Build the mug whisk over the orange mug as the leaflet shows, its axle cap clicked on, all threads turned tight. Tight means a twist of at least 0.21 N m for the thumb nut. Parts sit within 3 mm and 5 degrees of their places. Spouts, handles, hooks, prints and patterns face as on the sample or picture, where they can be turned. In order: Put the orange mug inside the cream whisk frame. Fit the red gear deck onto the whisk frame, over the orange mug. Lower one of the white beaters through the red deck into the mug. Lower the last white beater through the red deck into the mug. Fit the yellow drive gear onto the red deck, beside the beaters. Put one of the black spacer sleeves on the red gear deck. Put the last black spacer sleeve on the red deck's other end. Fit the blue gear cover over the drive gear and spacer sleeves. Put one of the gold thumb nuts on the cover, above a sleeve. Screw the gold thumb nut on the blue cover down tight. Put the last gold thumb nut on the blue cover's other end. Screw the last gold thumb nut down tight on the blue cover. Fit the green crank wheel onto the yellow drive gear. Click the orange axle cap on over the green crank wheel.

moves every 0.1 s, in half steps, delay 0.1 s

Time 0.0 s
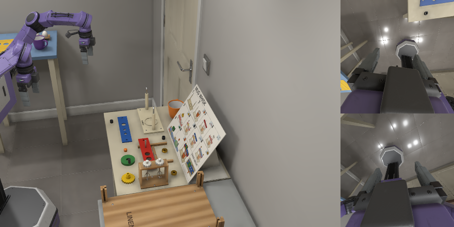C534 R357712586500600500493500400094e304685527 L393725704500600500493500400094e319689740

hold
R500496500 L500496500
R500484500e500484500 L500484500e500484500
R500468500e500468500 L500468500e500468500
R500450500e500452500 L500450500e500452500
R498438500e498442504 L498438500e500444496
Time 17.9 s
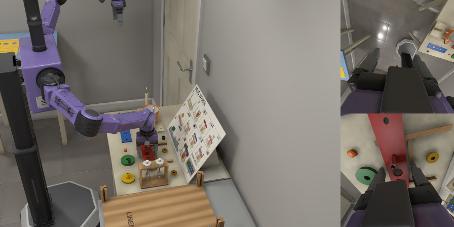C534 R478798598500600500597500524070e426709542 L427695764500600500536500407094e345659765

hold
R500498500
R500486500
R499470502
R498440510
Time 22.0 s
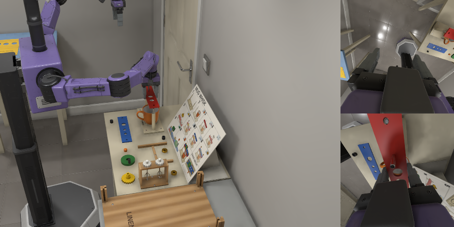C534 R478761671500600501597500525051e450697593 L427695764500600500536500407094e345659765

R493504501
R495502496
R500500496500500500500
R504502495
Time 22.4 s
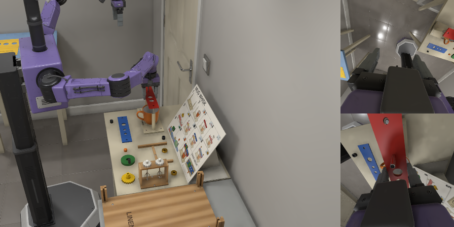C534 R478762672500600501597500524051e450697592 L428695764500600500536500407094e345659765

R503510499
R499522502e502514505
R497534501e503522503
R499542502e502526501
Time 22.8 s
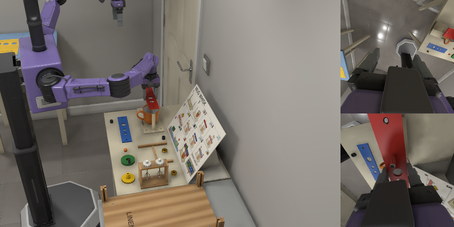C534 R478764671500600500597500525051e450698593 L427695764500600500536500407094e345659765

R500542500
R498536499
R498522499
hold
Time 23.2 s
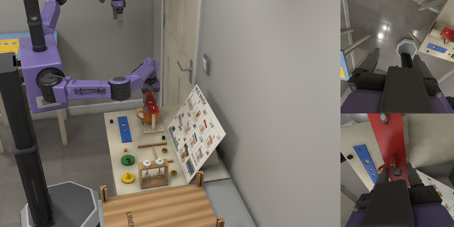C534 R478771671500600500597500525051e450702593 L427695764500600500536500407094e345659765

hold
hold
R500502500500500500517
hold
hold
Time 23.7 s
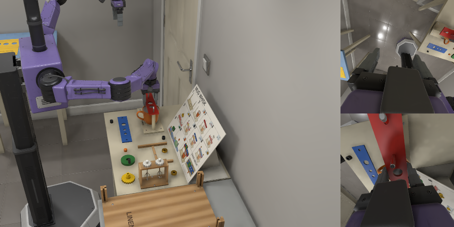C534 R478772671500600500597500524051e450702593 L427695764500600500536500407094e345659765

hold
R500492500
R500480500
R500456491
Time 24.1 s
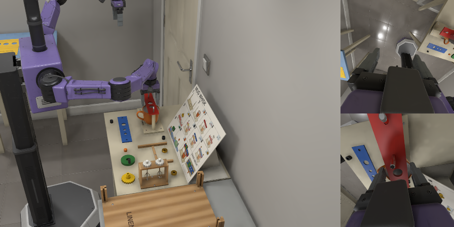C534 R478772671500600500597500524068e450702593 L427695764500600500536500407094e345659765

R501428478e496470474
R501418450500502500496
R502426413500506500500
R501452382499508502497
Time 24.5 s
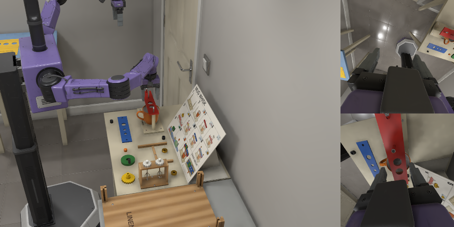C534 R478761667500600501597500524064e450698589 L427695764500600500536500407094e345659765

R502476362499510502500e469496380
R502494356499510502497
R503502354499510502500
R503502354499508502497
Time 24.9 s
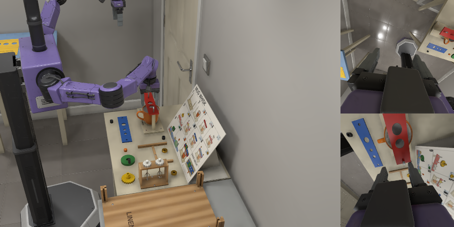C534 R478756644500600501598500518059e445695570 L427695764500600500536500407094e345659765

R501502353499508502500
R501504353498508499497e431522400
R502504351498510499500e424524406
R504506352497510501497e421528413
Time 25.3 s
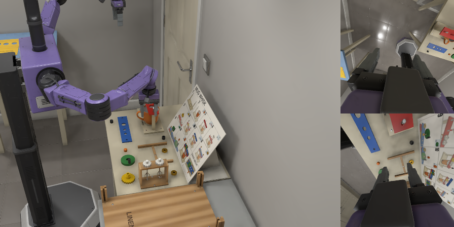C534 R479756620500600501599500514053e434697551 L427695764500600500536500407094e345659765

R504504352499510502500
R503504354499510502500
R501504353497510501500
R501504353497510501494
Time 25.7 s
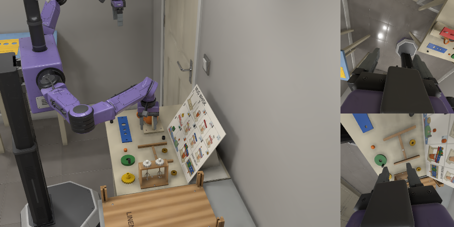C534 R480757595500600501600500508050e421702538 L427695764500600500536500407094e345659765

R502504351497510501500
R504502357500508500500
R503502363500508500500
R502508380498508499497
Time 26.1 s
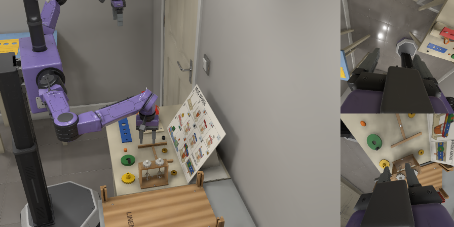C534 R480757571500600501600500502044e408706530 L427695764500600500536500407094e345659765

R501522402
R501532430498504499500
R502538461
R501532483
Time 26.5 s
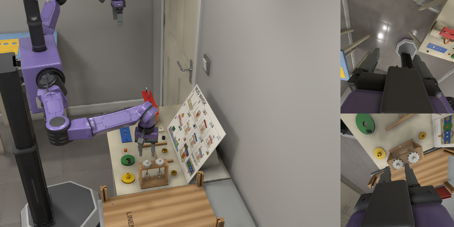C534 R480761555500600500600500499041e401708527 L427695764500600500536500407094e345659765

hold
hold
hold
R498500499
hold
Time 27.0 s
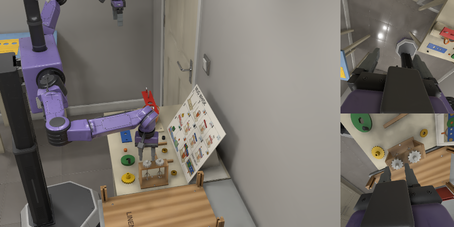C534 R481764554500600500600500499041e401709527 L427695764500600500536500407094e345659765

R500502500
R500512500
R500522500
R500532500
R500532500
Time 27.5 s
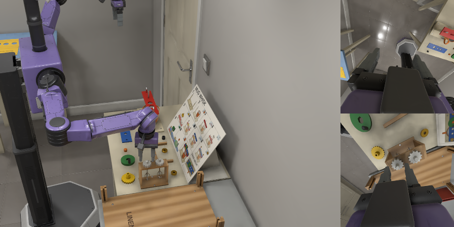C534 R480766553500600500600500499041e401709527 L427695764500600500536500407094e345659765

R500524500
hold
hold
R500500500500498500460
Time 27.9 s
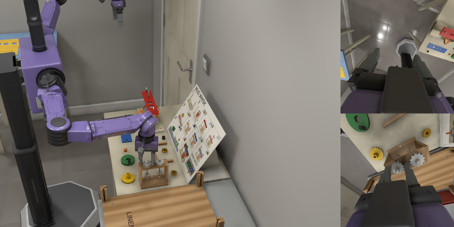C534 R481770553500600500600500499041e401709527 L427695764500600500536500407094e345659765

hold
hold
hold
R500496500
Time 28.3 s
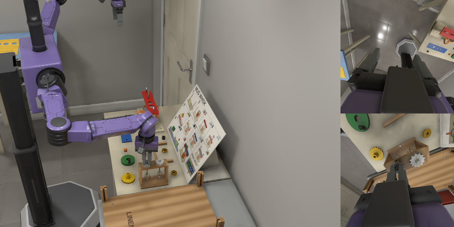C534 R481770553500600500600500500011e401709527 L427695764500600500536500407094e345659765

R499486502
R499470502
R499438502
R500408500
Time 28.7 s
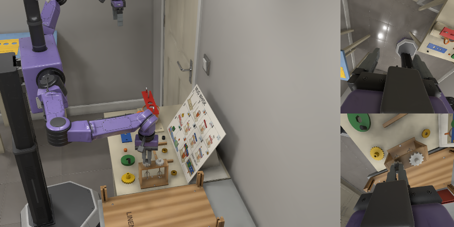C534 R481767554500600500600500500011e401709527 L427695764500600500536500407094e345659765

R500382500
R499368502
R500362515
R500366533
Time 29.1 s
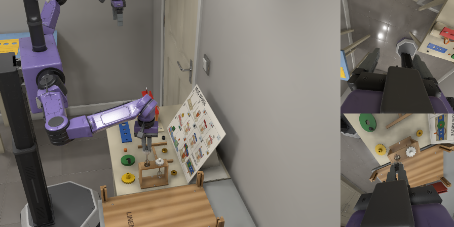C534 R480748554501600500600499500011e401708527 L427695764500600500536500407094e345659765

R500392568
R497422602
R496458628499498502500
R497480642
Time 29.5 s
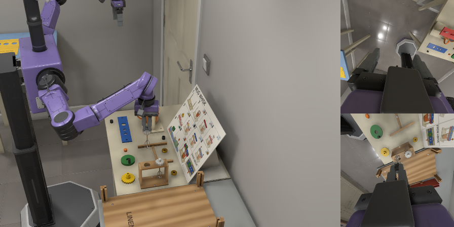C534 R480731565500600500600500500011e408704530 L427695764500600500536500407094e345659765

R498496644
R495500645502498501500
R495502645e567478551
R495502645
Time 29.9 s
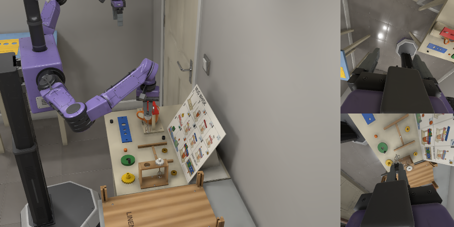C534 R480729590499600499600501501011e418699536 L427695764500600500536500407094e345659765

R497502646501498498500
R497502646501498498500
R497502646
R497502646502498501500e563476588
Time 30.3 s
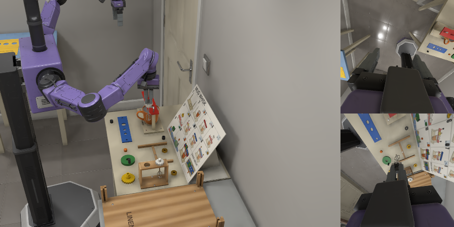C534 R479729614500600499600500502011e430694547 L427695764500600500536500407094e345659765

R497502646e562484599
R497502646503496499500
R497502646
R498502644
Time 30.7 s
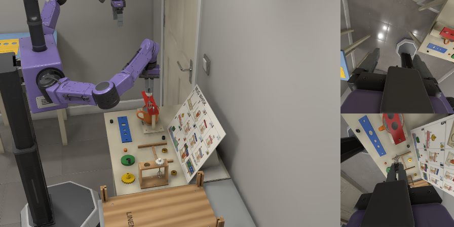C534 R479730639499600499600501503011e441691563 L427695764500600500536500407094e345659765

R496504639e534490617
R497510631501498498500
R498532609
R499552583
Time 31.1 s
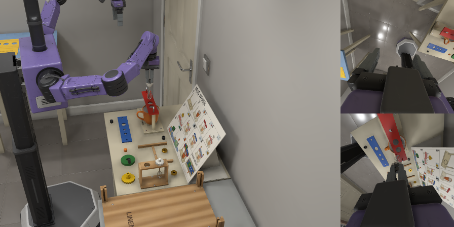C534 R478731662500600499600500504011e447688582 L427695764500600500536500407094e345659765

R500558548
R501550522
R502532505
R503516499502500501500
